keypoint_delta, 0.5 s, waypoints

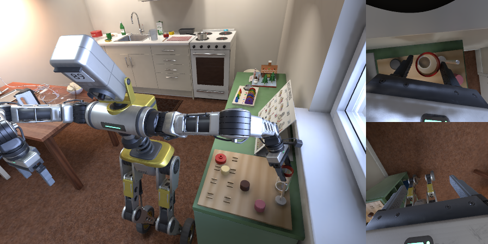R -569 525 455, 0 100 0, -94 0 34, 110. L 366 708 553, 37 88 -30, -63 0 -78, 68. Base. Camera 831, -6 59 81, 100 10 0

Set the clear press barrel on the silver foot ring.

R499500500501499500501499500 L501506500498500500498500500 B500500500
